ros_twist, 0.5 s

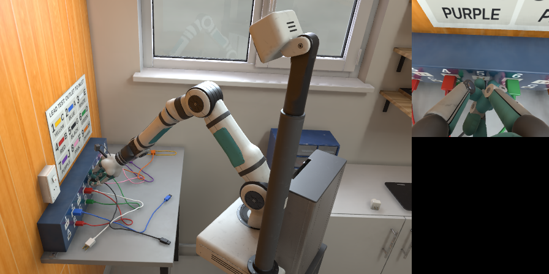R 738 188 107, 59 54 -61, 2 -76 -65, 21, tips 0 24 110, -23 9 81, 14 19 146, 4 -8 128, -23 -7 146. Base. Camera -285 824 944, 51 -71 -48, -80 -60 5

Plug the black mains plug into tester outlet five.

twist: {linear: {x: -0.029, y: -0.024, z: -0.014}, angular: {x: -0.11, y: 0.09, z: -0.07}}
gripper: {position: 0.028}
thumb: {thumb_x: 0.000, thumb_y: 0.000, thumb_z: 0.000}
index: {index_x: 0.000, index_y: 0.000, index_z: 0.000}
middle: {middle_x: 0.000, middle_y: 0.000, middle_z: 0.000}
ring: {ring_x: 0.000, ring_y: 0.000, ring_z: 0.000}
little: {little_x: 0.000, little_y: 0.000, little_z: 0.000}
cmd_vel: {linear: {x: 0.000, y: 0.000}, angular: {z: 0.000}}
